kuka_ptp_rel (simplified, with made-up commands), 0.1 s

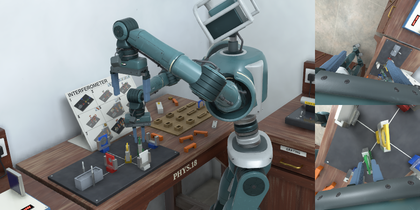R joints 67 25 -79 98 -111 93 -30, 437 -68 940, 0 0 -100, 99 17 0, 22. L joints 160 61 -127 94 -58 115 -89, 360 378 1329, 0 1 -100, 89 -46 0, 110. Torso joints 477. Base. Camera 90 1652 1824, 14 -91 -38, -99 -12 -7

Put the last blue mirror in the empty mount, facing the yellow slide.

R: PTP_REL {A1 1.28, A2 0.81, A3 1.21, A4 1.74, A5 1.63, A6 1.82, A7 1.65}
